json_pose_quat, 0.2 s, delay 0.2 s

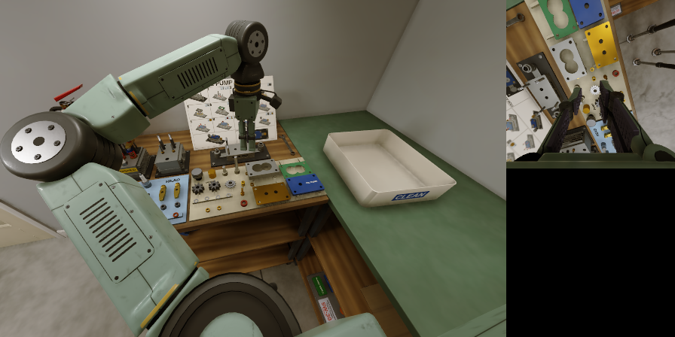R 648 -130 208, -1 0 -100, -91 42 0, 30. Camera 234 -23 511, 68 -20 -70, -28 -96 0
{"arm": {"position": [0.648, -0.130, 0.208], "rotation": [0.004, 0.538, -0.843, 0.000], "gripper": 0.030}}

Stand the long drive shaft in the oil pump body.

{"arm": {"position": [0.715, -0.095, 0.161], "rotation": [0.001, 0.676, -0.737, -0.001]}}
